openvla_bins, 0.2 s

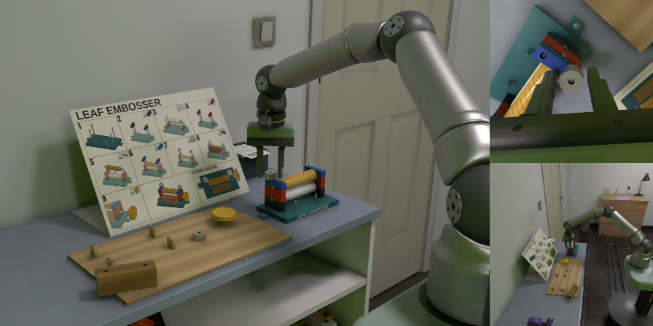R 61 23 1421, 0 95 32, -99 -4 11, 36. Base. Camera 576, 0 -95 -32

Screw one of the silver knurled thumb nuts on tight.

128 129 128 128 173 143 0 128 128 128
